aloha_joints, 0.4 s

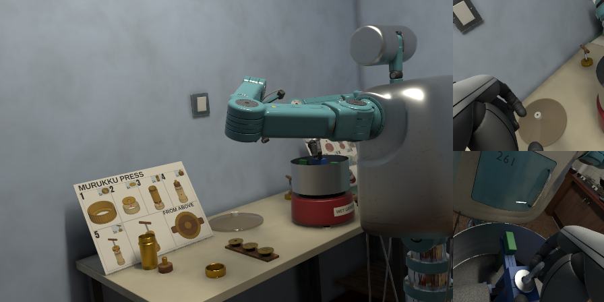R joints 101 16 -92 74 131 -94 -76, 423 -48 225, -13 -16 -98, -77 64 0, 26, tips 16 17 107, 17 72 108, 6 44 73. L joints 114 71 -85 125 91 -66 48, 450 217 326, -7 -25 -97, -97 25 0, 25, tips 16 -19 106, 16 -75 108, 6 -43 74. Torso joints 285. Base. Camera -634 1283 528, 76 -64 -14, -65 -75 -10
[1.996, 1.234, -1.491, 2.179, 1.582, -1.159, 0.838, 0.26, 0.016, -0.019, 0.106, 0.016, -0.075, 0.108, 0.006, -0.043, 0.074, 1.756, 0.275, -1.606, 1.300, 2.284, -1.640, -1.335, 0.27, 0.016, 0.017, 0.107, 0.017, 0.072, 0.108, 0.006, 0.044, 0.073, 0.285, 0.000, 0.000, 0.000]

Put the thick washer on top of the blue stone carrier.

[2.000, 1.233, -1.488, 2.180, 1.585, -1.163, 0.840, 0.26, 0.016, -0.019, 0.106, 0.016, -0.075, 0.108, 0.006, -0.043, 0.074, 1.817, 0.297, -1.587, 1.320, 2.337, -1.668, -1.301, 0.30, 0.015, 0.016, 0.107, 0.016, 0.075, 0.108, 0.006, 0.044, 0.074, 0.283, 0.000, 0.000, 0.000]
